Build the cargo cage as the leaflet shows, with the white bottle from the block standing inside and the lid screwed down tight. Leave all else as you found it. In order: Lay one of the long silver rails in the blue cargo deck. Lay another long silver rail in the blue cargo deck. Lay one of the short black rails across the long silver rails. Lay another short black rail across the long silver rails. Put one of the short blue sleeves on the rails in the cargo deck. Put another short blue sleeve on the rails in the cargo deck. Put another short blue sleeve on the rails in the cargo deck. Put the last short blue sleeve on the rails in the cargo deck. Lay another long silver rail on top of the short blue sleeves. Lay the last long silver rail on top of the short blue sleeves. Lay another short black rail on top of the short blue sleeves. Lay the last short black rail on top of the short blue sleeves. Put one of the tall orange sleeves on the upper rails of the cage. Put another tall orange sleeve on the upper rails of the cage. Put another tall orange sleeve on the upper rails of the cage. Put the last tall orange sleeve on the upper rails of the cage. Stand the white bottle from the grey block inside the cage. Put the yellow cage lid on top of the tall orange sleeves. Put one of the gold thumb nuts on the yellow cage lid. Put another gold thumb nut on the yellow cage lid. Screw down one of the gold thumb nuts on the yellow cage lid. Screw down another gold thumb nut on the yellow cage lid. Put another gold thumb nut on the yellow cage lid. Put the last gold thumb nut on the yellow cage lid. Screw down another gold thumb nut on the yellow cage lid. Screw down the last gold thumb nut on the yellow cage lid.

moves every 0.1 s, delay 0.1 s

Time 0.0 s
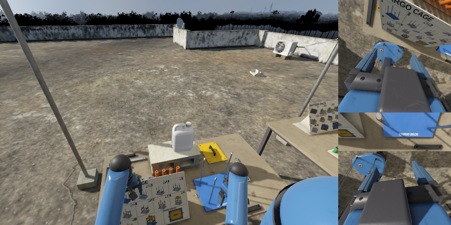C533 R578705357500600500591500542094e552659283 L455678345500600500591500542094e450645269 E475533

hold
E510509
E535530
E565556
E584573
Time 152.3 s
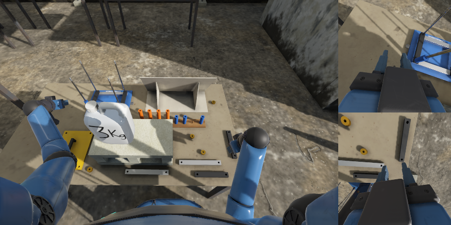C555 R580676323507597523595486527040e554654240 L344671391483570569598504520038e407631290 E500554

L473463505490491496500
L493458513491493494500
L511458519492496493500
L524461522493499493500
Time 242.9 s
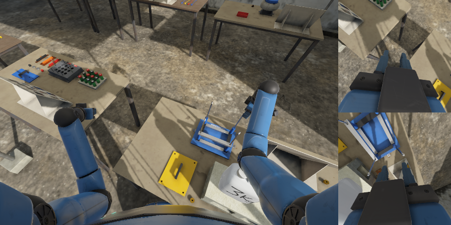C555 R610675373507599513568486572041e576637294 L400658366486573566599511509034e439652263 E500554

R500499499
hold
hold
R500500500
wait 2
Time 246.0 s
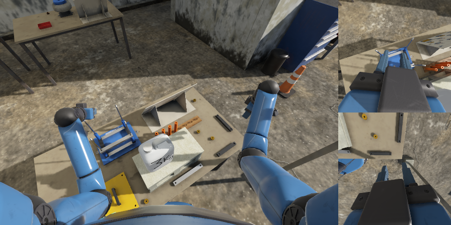C555 R610675373507599513568486572041e574637296 L401658366486574566599511509034e438652261 E500554

B500496438
B500497444
B501497449
B501497455
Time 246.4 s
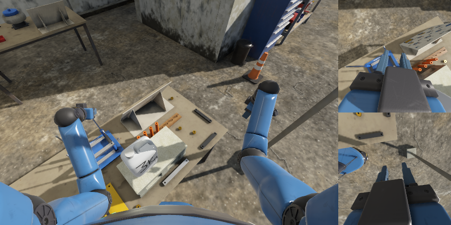C555 R610675373506599514568486572041e576637294 L401658366486573566599511509034e438652263 E500554

B500497462
B500498469
B500499477
B500499484
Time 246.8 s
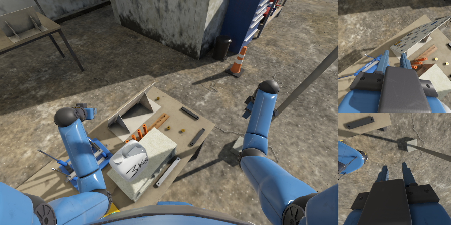C555 R610675373506599513568486572041e575637295 L401658366486573566599511509034e438652262 E500554

B500500492
hold
hold
hold
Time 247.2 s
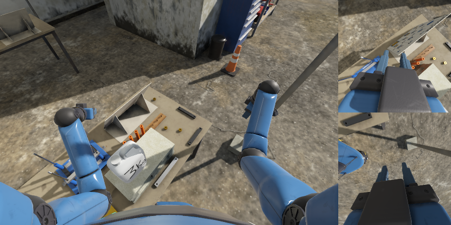C555 R610675373507599514568486572041e576637294 L401658366486573566599511509034e439652263 E500554

hold
hold
hold
R500505500e500505500 L500505500e500505500
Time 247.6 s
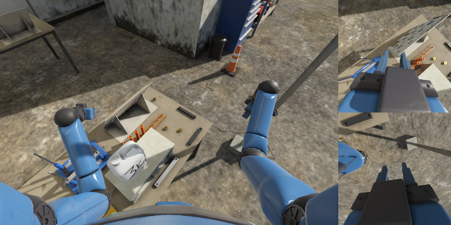C555 R610675373507599513568486572041e576637294 L401658366486573566599511509034e439652263 E500554

R500513500e500513500 L500513500e500513500
R499520500e500520500 L500521500e500519499
R500524500e500522499 L500524500e501521499
R500525500e500521499 L500524500e501521499
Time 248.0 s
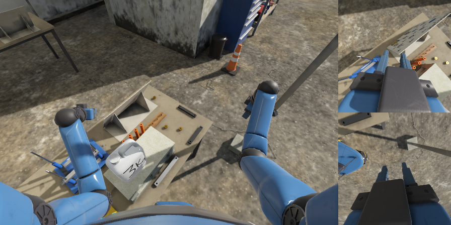C555 R610676373507599513568486572041e576636294 L401659366486574566599511509034e439651263 E500554

R500521500e500521500 L500521500e500520500
R500514500e500520501 L500514499e499520502
Re501512501 L500506499e499512503
R500500499 L499501500
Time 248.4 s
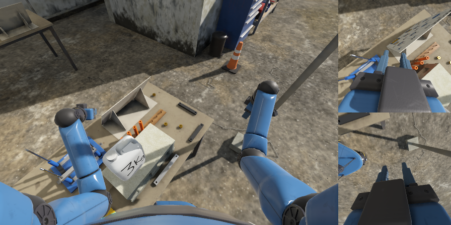C555 R610675373507599513568486572041e576636294 L401658366486573566599511509034e439651263 E500554

hold
R500501499
hold
L502499499
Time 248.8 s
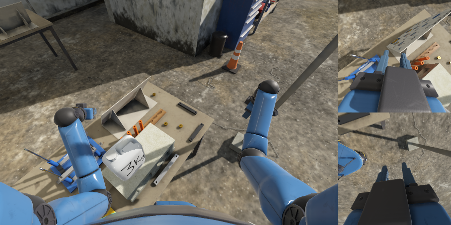C555 R610675373507599513568486572041e576637294 L401658366486573566599511509034e439652263 E500554

L510498496500501501500
L520496493499502502500
L528492492499502502500
L533490492499503501500
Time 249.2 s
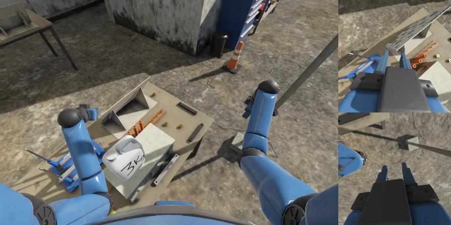C555 R610675373507599513568486572041e576637294 L407657364486574566599513507034e441653261 E500554

L538488491498504500500
L543486491497505500500
L548486490496506500500
L551488489495506499500
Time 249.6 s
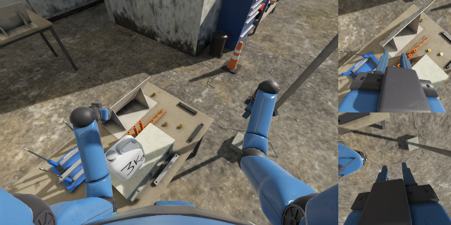C555 R610675373507599513568486572041e576637294 L424651360489576564599514501034e444653259 E500554

L552491487494506500500
L553495485492506500500
L553502484490507501500
L552508483489508503500
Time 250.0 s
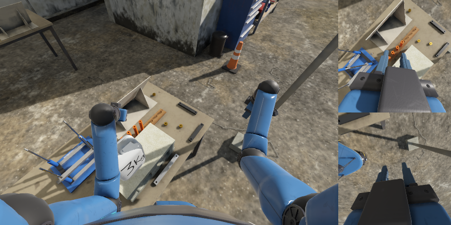C555 R610675373507599513568486572041e576637294 L447648354494582557599513491034e447653260 E500554

L550515484489508505500
L548522485489509506500
L545529487490510506500
L542533489491511506500
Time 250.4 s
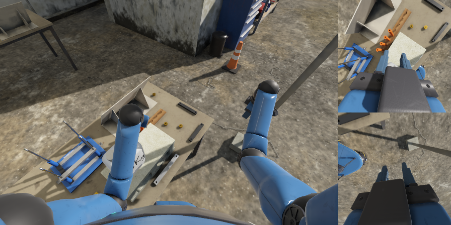C555 R610675373507599513568486572041e576637294 L466654348494589545596518478034e452653262 E500554

L540536489492512506500
L538537489494512505500
L537538487494512503500
L535539484493511502500
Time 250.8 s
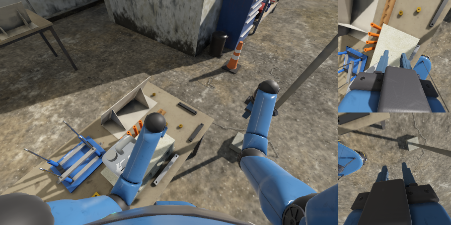C555 R610675373507599513568486572041e576637294 L486672343492593535587524457034e455653260 E500554

L532539480492509502500
L530539475491508503500
L526539470490506504500
L521538468489503505500
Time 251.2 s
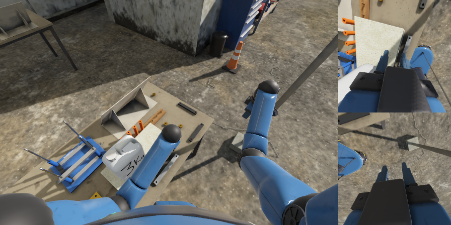C555 R610675373507599513568486572041e576637294 L500690333491597524580522443034e457653258 E500554

L514541474490501505500
L507543483493500504500
L502542491
L501538497
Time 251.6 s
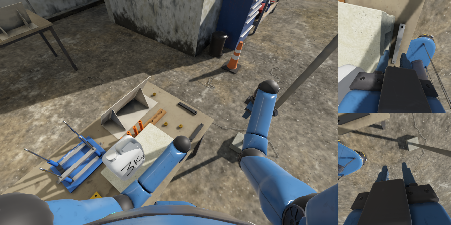C555 R610675373507599513568486572041e576637294 L505708323484598512577520440034e460652258 E500554

L499533499
L499528500
L500522500
L500516500
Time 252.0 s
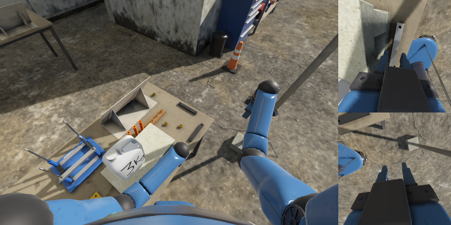C555 R610675373507599513568486572041e576637294 L505722323484598512577520440034e460652258 E500554

L500510500
L500505500
hold
L500500500
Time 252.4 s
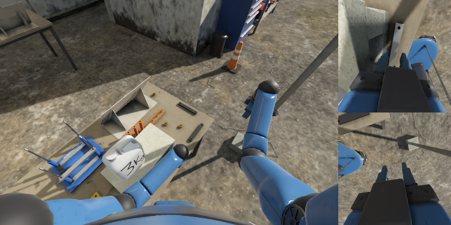C555 R610675373507599513568486572041e576637294 L505726323484598512577520440034e461652259 E500554

hold
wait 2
L499505500
L498512500
L497517501
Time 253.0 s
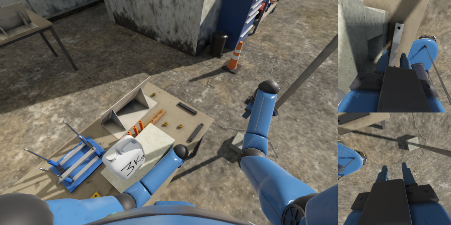C555 R610675373507599513568486572041e576637294 L505728323484598512577520440034e461652259 E500554

L497519502500501500500
L497521502
L497521501
L497518502
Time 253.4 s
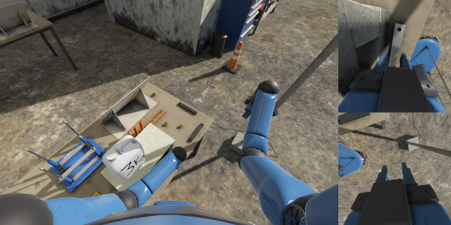C555 R610675373507599513568486572041e576637294 L504737324484598512577520439034e462652261 E500554

L497514502
L498510501
L499506500
L500503500
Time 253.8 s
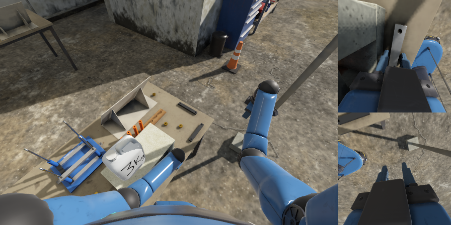C555 R610675373507599513568486572041e576637294 L503743324484598512577520439034e464651263 E500554

L500501500
hold
L500500500500500500466
hold
hold
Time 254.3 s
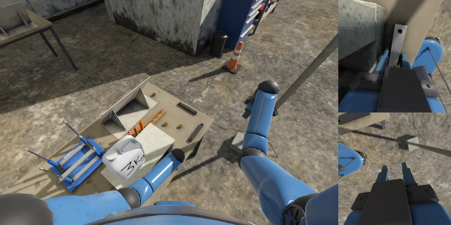C555 R610675373507599513568486572041e576637294 L503744324485598512577520439034e464651264 E500554

hold
hold
hold
L501499499
L504499497
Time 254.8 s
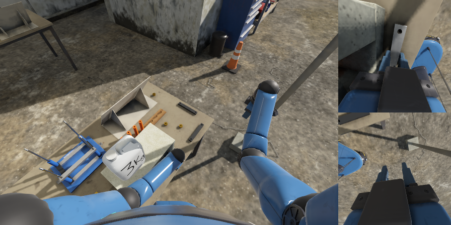C555 R610675373507599513568486572041e576637294 L503744324485598512577520439025e464651264 E500554

L507500495
L508500494
L506500495
hold
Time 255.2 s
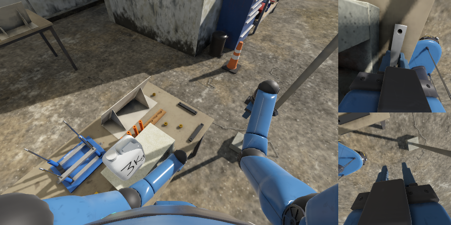C555 R610675373507599513568486572041e576637294 L506743322484598512577520439025e465651263 E500554

L500501499500500500515
L500501499500500500509
hold
hold
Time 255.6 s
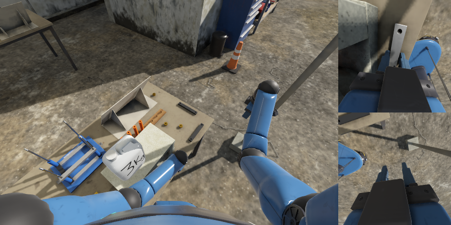C555 R610675373507599513568486572041e576637294 L506744322484598512577520439035e465651263 E500554

hold
hold
L500500501499500499500
L500500501498500497500
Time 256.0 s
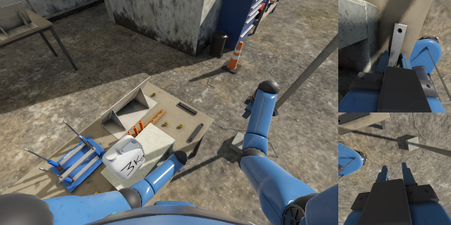C555 R610675373507599513568486572041e576637294 L506744322485598512577520439033e465651263 E500554

L500501500497500495500
L500502499495500494500
L500501499495500494500
L500501500495500494500
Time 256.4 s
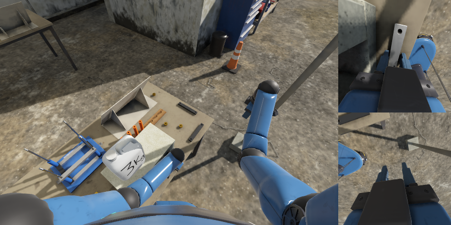C555 R610675373507599513568486572041e576637294 L506744322492599506578510438034e464651264 E500554

L500501500496500495500
L501500500497500496500
L501500500498500497500
L500500500
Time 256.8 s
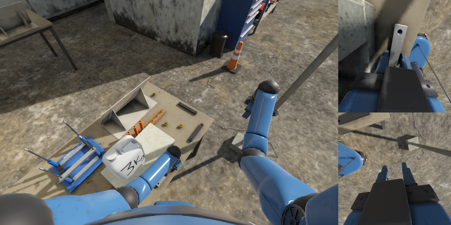C555 R610675373507599513568486572041e576637294 L506745322499600501578501438034e463651264 E500554

hold
hold
L500499500500500500466
hold
hold
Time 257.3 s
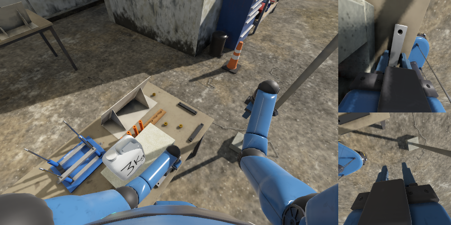C555 R610675373507599513568486572041e576637294 L506744322500600500578500438034e462651265 E500554

hold
hold
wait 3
L500490499
L500478499
